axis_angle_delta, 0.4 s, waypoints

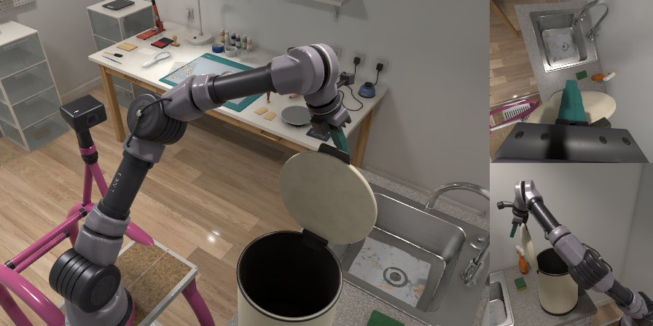R 646 387 1476, 29 31 -90, 93 -33 19, 0. Camera 891 -356 2072, -44 62 -64, 82 58 0

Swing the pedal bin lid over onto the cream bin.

position: -0.1 -1.0 0.4; gripper: 0.0
